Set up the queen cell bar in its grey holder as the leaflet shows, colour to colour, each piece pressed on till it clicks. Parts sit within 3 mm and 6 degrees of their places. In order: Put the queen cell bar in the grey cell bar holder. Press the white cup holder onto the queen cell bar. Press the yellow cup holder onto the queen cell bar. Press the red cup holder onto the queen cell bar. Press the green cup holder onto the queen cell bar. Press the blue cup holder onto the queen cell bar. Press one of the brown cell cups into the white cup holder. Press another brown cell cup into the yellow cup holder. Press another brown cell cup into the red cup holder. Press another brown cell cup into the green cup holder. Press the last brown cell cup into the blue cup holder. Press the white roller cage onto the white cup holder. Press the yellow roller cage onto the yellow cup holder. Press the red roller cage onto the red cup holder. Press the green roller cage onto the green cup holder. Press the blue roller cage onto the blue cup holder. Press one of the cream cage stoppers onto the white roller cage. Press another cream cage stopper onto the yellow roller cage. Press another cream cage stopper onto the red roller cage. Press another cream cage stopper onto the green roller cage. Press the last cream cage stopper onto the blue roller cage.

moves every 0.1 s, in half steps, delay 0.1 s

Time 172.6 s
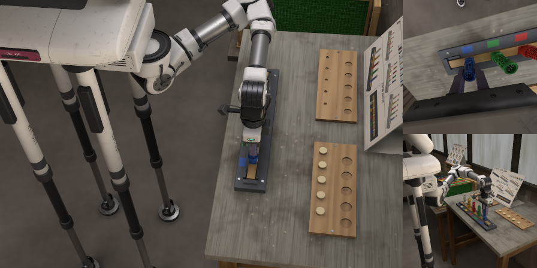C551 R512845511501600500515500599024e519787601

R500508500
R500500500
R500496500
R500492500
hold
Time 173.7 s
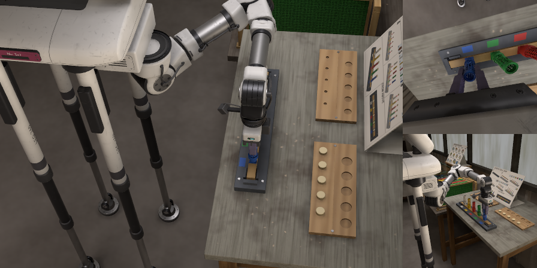C551 R512844511500600500515500599024e519786601

hold
R500502500
hold
hold
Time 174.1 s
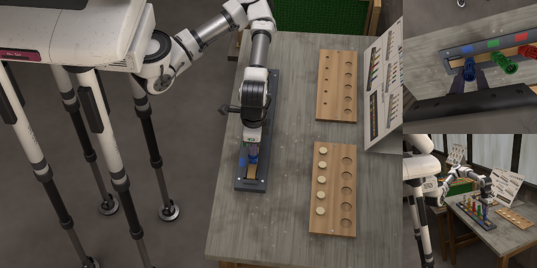C551 R512844511500600500515500599030e519787601

hold
hold
hold
R500484500
R501468502
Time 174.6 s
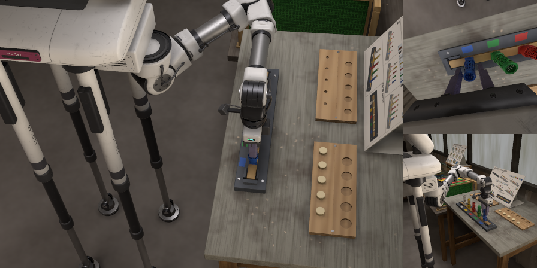C551 R512843511500600500515500599037e519786601

R504456502
R510452503
R535460506
R561474510
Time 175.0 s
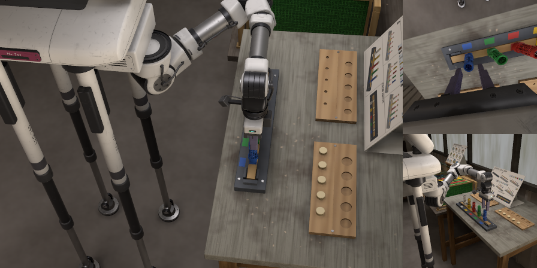C551 R514835512500600500516500599037e518783602

R584486513
R599492516
R605498517
R605504517
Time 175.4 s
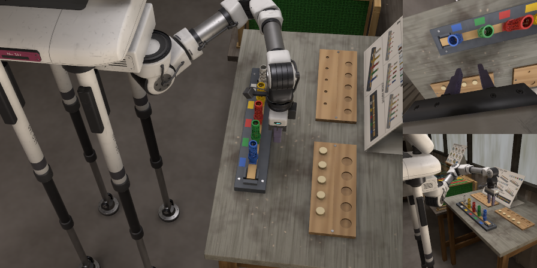C551 R535832515500600500515500599037e518786603

R604514515
R600526518
R591548515
R575568512
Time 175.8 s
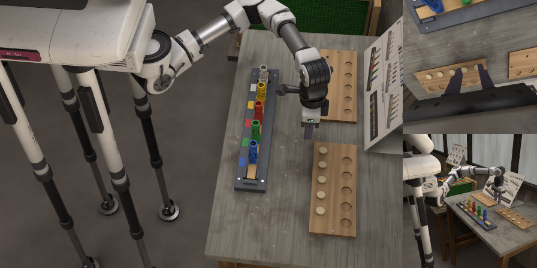C551 R553835518499600500515500599037e520789601

R553582506
R532584505
R514566502
R506544501
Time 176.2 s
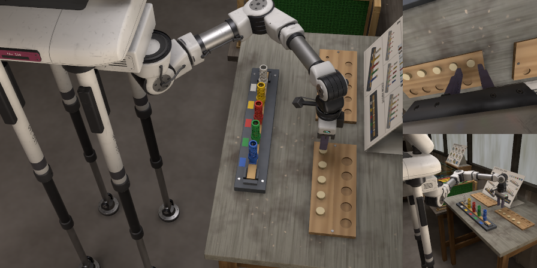C551 R563852519499600500515500599037e523798600

R502522499
R499510498
hold
hold
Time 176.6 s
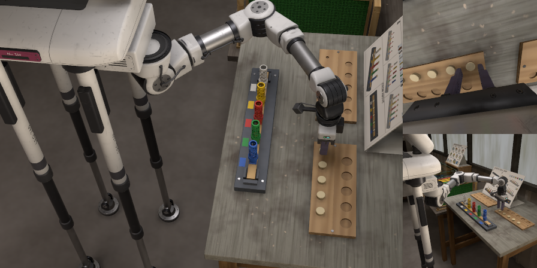C551 R564856519500600500515500599037e523801600

R500500500
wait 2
R503512500
R504522502
R504522502
R501518502
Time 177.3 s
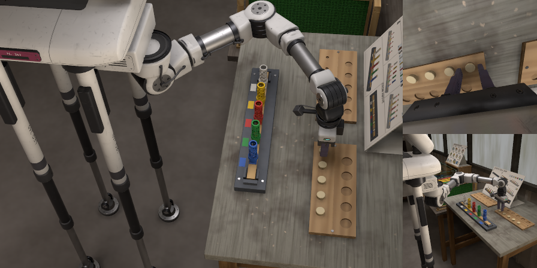C551 R564859519500600500515500599037e523802600

R500514500
R500510500
R500504500
hold
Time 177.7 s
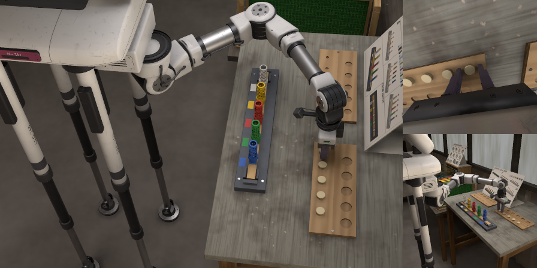C551 R564861520500600500515500599037e523803600

R500500500500500500477
R500500500
hold
hold
hold
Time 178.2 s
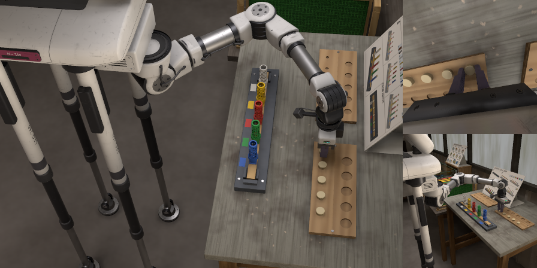C551 R564861520500600500515500599024e523803600

hold
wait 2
R500484500
R500464500
R497436505
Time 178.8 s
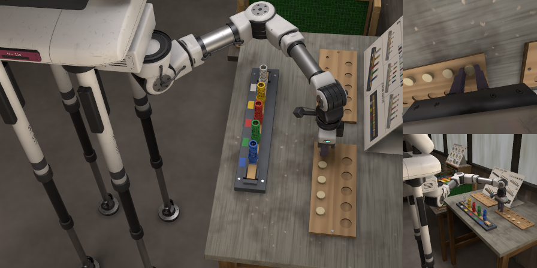C551 R564858520500600500515500599023e523802600

R494416512
R487404523
R480404536
R468414556
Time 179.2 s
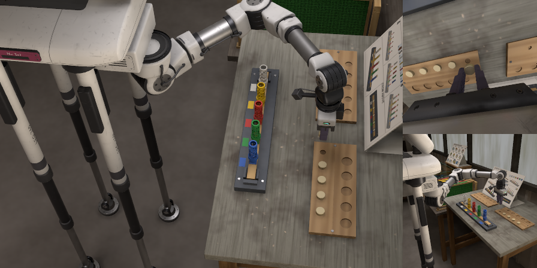C551 R562839524500600500515500599023e519792604

R459430570
R450452582
R448472589
R444488594
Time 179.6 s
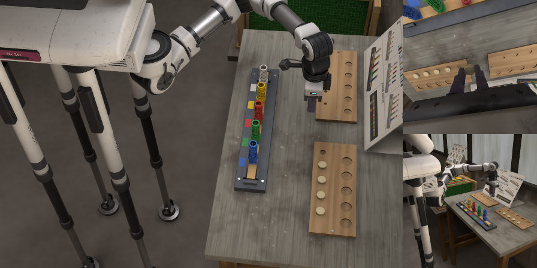C551 R553829538501600500516500599023e512788614

R444496594e421500577
R443498596e404480572
R443500596e398480567
R443502596
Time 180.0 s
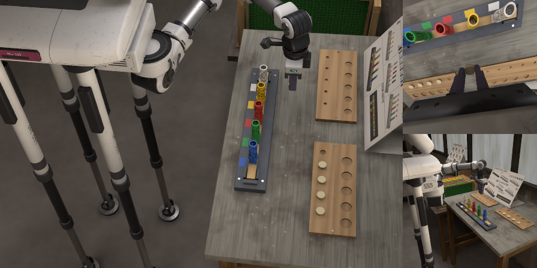C551 R542827558501600500515500599023e495787630

R444504594
R446508590e397508547
R452508581e398490535
R464510561e423494522
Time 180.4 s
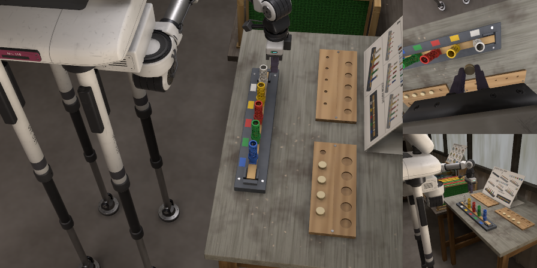C551 R529829580500600500516500599023e468787644

R478514537
R491512517
R496506508
hold
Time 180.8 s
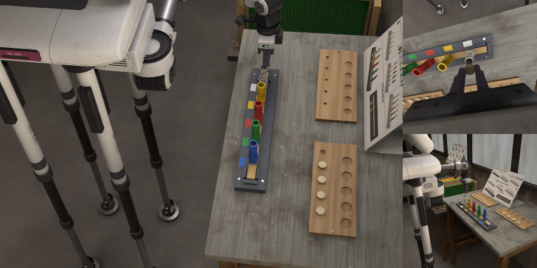C551 R526831585500600500516500599023e462788646

hold
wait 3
R496502501
R491508502
R490512500
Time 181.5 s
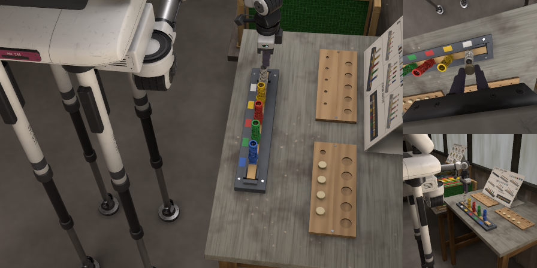C551 R526831585500600500516500599023e462789646

R493514501
R497514500
R500512500
R500512500
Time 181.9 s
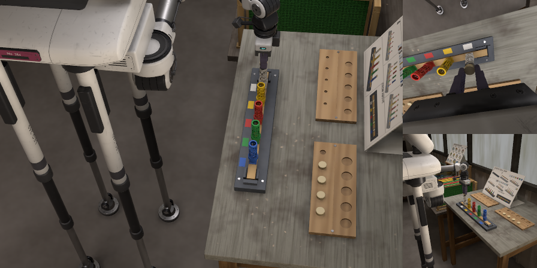C551 R524834585500600500515500599023e460790647

R500514500
R500514500
R500514500
R500516500
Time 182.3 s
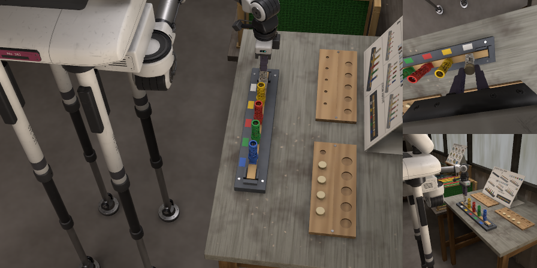C551 R525836585500600500515500599023e460792647

R500520500
hold
hold
R500508500
R500498500
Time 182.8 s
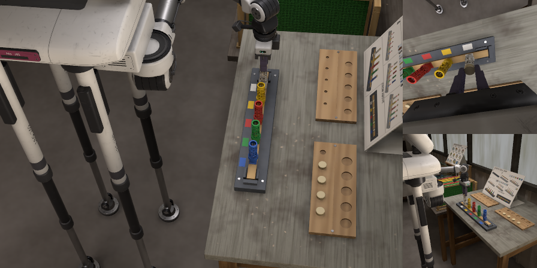C551 R525837585500600500515500599023e460792647

R500494500
R500492500
hold
hold
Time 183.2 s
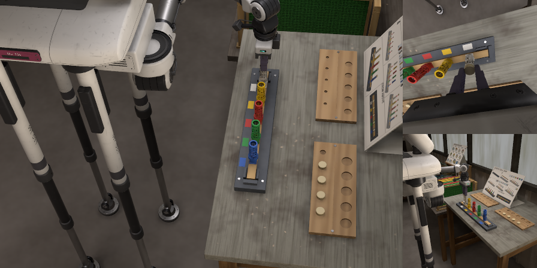C551 R525836585500600500515500599023e460792647

hold
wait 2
R500502500
R500506500500500500513
hold
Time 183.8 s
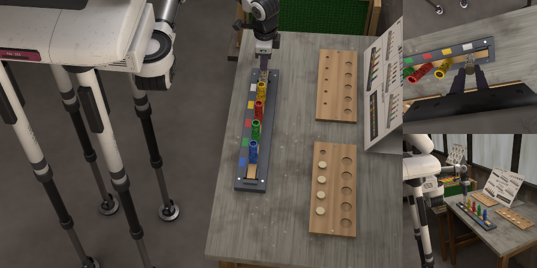C551 R525836585500600500515500599023e460792647

hold
hold
hold
hold
R500488497
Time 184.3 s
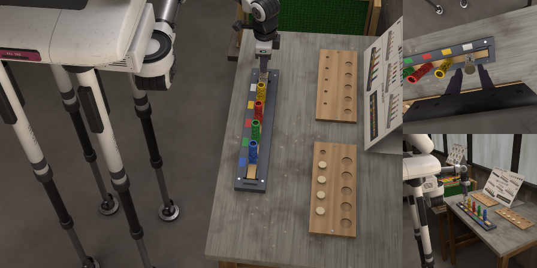C551 R525836585500600500515500599036e460792647

R504476492
R515472470
R528478445
R540486421e580464466
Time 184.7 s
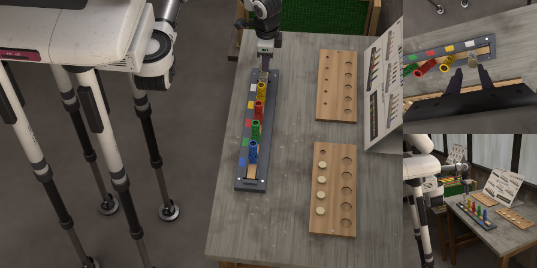C551 R527832581500600500515500599036e463789646

R545490409
R546494403
R548498402
R549500403
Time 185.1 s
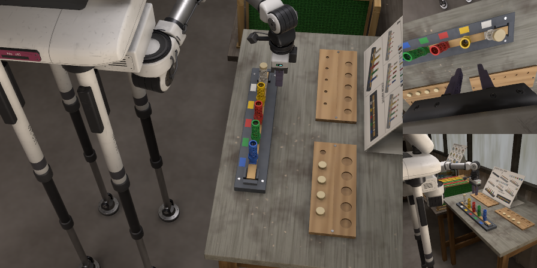C551 R536830562500600501515499599036e482782637

R548500402
R548500402
R548500402e575486421
R549504403e568490419
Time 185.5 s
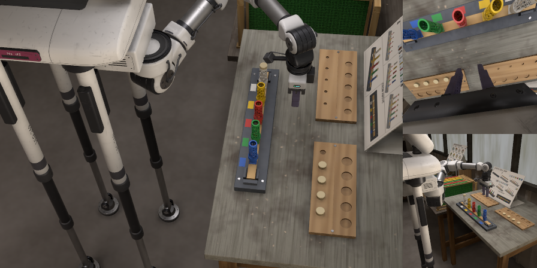C551 R546830541500600501516500599036e500779622

R549508403e564496417
R547518405
R545532409
R541554420
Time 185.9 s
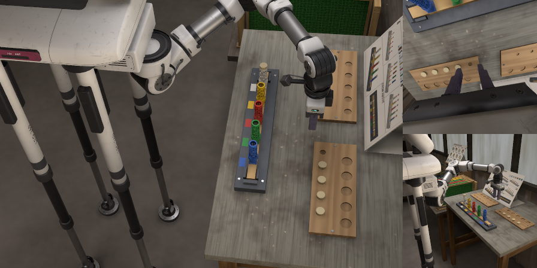C551 R556833518500600500515500599036e517779599

R535572432
R524584453
R513586472
R507570487
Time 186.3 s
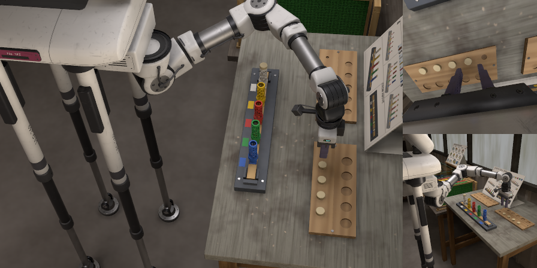C551 R562850507500600500515500599036e525788589

R503546495
R500522500
R498510501
hold
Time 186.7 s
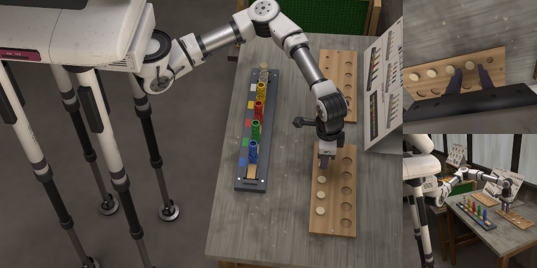C551 R562856507500600500515500599036e526791589

hold
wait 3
R500510500
R500520500
R500524500
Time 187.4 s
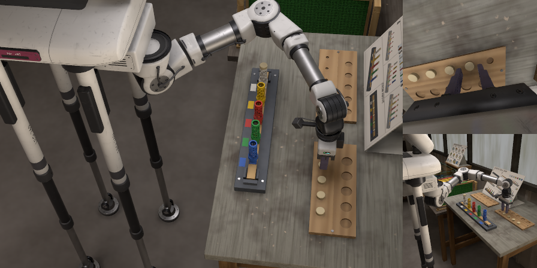C551 R562857507500600500515500599036e526791589

R500518500
R499512498
R499510498
R500506500
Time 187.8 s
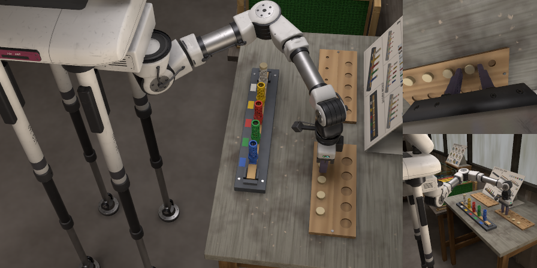C551 R562861507500600500515500599036e526793589

hold
R500500500500500500477
R500500500
hold
hold
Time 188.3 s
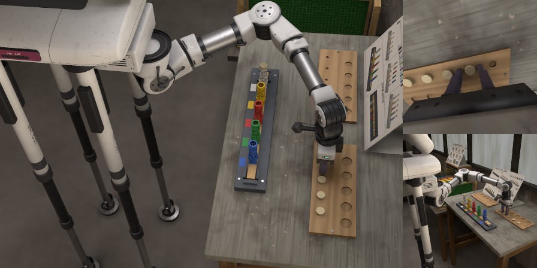C551 R562861506500600500515500599032e526794589

hold
hold
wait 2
R500484500
R500466500
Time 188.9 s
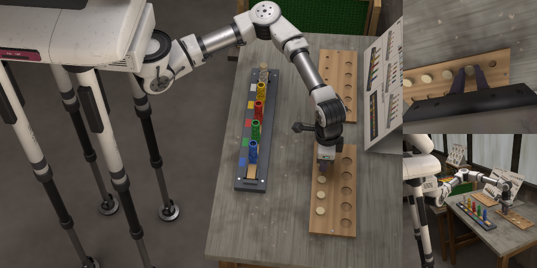C551 R562860507500600500515500599023e526793589

R498440504
R495420509
R488408520
R479406532
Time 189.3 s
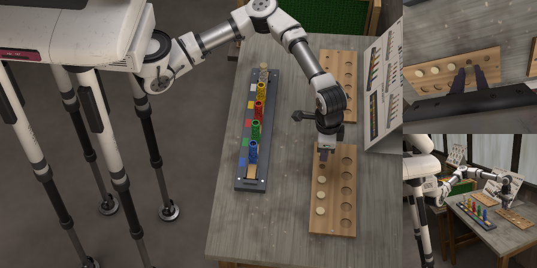C551 R561848508500600500515500599023e524788590

R470416549
R460430562e463478560
R451450574e461500571
R447468582e455506579
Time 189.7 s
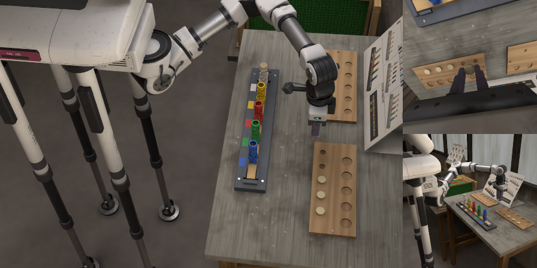C551 R553830521501600500516500599023e516781603

R444484587
R442492588
R441498590
R441500590
